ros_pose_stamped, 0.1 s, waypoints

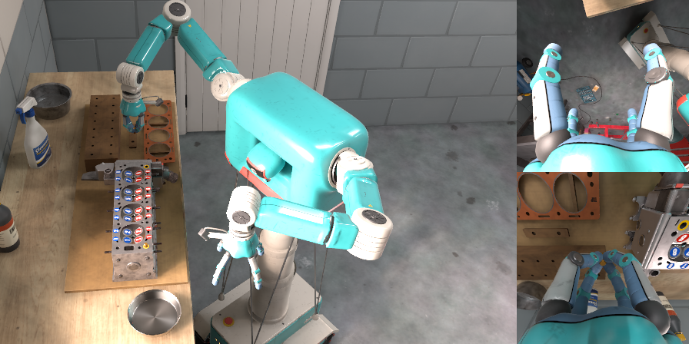R 300 -456 197, 1 0 -100, 98 21 1, 5, tips 0 -9 122, 9 0 124, 0 9 123, -9 0 123. L 459 278 311, 0 0 -100, 0 -100 0, 126, tips 0 73 123, 73 0 123, 0 -73 123, -73 0 123. Base. Camera 1070 910 1441, -52 -52 -68, -75 66 8
right_pose: {position: {x: 0.2997, y: -0.4563, z: 0.1968}, orientation: {x: 0.630, y: 0.777, z: 0.002, w: 0.002}}
right_gripper: {position: 0.0049}
right_thumb: {thumb_x: 0.0000, thumb_y: -0.0093, thumb_z: 0.1224}
right_index: {index_x: 0.0088, index_y: 0.0000, index_z: 0.1236}
right_middle: {middle_x: 0.0000, middle_y: 0.0090, middle_z: 0.1233}
right_ring: {ring_x: -0.0093, ring_y: 0.0000, ring_z: 0.1234}
left_pose: {position: {x: 0.4594, y: 0.2777, z: 0.3113}, orientation: {x: 1.000, y: 0.001, z: -0.001, w: 0.000}}
left_gripper: {position: 0.1261}
left_thumb: {thumb_x: 0.0000, thumb_y: 0.0727, thumb_z: 0.1231}
left_index: {index_x: 0.0728, index_y: 0.0000, index_z: 0.1231}
left_middle: {middle_x: 0.0000, middle_y: -0.0728, middle_z: 0.1231}
left_ring: {ring_x: -0.0728, ring_y: 0.0000, ring_z: 0.1231}
base: {forward: 0.0000, left: 0.0000, turn_left: 0.000}

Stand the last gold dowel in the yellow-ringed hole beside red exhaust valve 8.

right_pose: {position: {x: 0.3419, y: -0.3344, z: 0.1886}, orientation: {x: 0.631, y: 0.776, z: 0.005, w: 0.001}}
right_gripper: {position: 0.0000}
right_thumb: {thumb_x: 0.0000, thumb_y: 0.0000, thumb_z: 0.1175}
right_index: {index_x: -0.0058, index_y: 0.0000, index_z: 0.1149}
right_middle: {middle_x: 0.0000, middle_y: -0.0054, middle_z: 0.1146}
right_ring: {ring_x: 0.0059, ring_y: 0.0000, ring_z: 0.1147}
left_pose: {position: {x: 0.4599, y: 0.2775, z: 0.3111}, orientation: {x: 1.000, y: 0.001, z: -0.001, w: 0.000}}
base: {forward: 0.0013, left: 0.0000, turn_left: 0.000}
